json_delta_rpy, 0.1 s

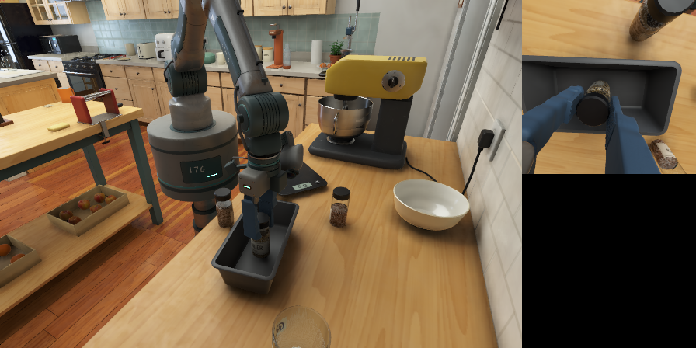R 612 93 81, 1 0 -100, -63 78 -1, 41. Camera 1089 -59 491, -83 25 -50, 31 95 -3

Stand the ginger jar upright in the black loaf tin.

{"arm": {"grip": 0.65}}
